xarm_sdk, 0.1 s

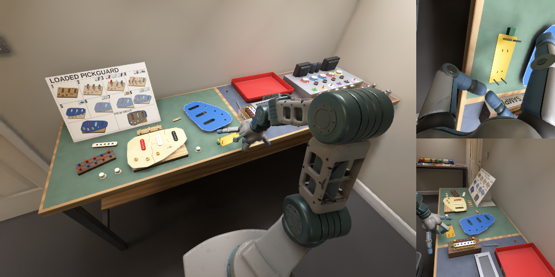R 550 -151 24, 43 5 -90, 83 -40 38, 3, tips 0 -11 127, 122 0 140, 0 11 127, -120 0 141. Base. Head -13 47. Camera 18 145 647, 67 -16 -73, -23 -97 0
arm.set_servo_cartesian([550.3, -150.6, 24.2, 157.2, -12.5, 69.5])
arm.set_gripper_position(17)
arm.move_thumb(0.0, -11.0, 127.0)
arm.move_index(121.8, 0.0, 139.7)
arm.move_middle(0.0, 11.3, 127.2)
arm.move_ring(-120.2, 0.0, 141.1)
base.move(0.0, 0.0, 0.0)
head.move(-13.2, 46.6)

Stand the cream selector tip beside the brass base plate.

arm.set_servo_cartesian([550.8, -153.0, 33.2, 152.5, -3.6, 78.4])
arm.set_gripper_position(7)
arm.move_thumb(0.0, -9.9, 125.8)
arm.move_index(122.1, 0.0, 139.4)
arm.move_middle(0.0, 10.1, 126.3)
arm.move_ring(-120.0, 0.0, 141.3)
